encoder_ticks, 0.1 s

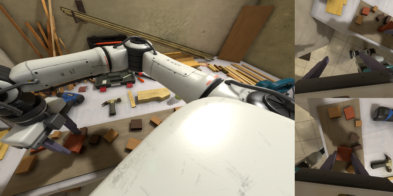R joints 94 9 -87 90 -87 93 42, 423 28 95, 1 1 -100, 64 -77 0, 59. L joints 117 74 -85 120 113 -112 51, 330 330 225, 0 0 -100, 0 -100 0, 128. Torso joints 361. Base. Camera 125 -59 462, 48 -51 -71, -73 -68 0
3114,2146,1053,3074,1063,3101,2525,59,3378,2891,1077,3418,3334,778,2628,128,361,0,0,2048

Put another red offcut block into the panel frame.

3115,2256,1057,3203,1074,3108,2600,49,3379,2891,1078,3419,3334,777,2629,128,361,0,0,2048
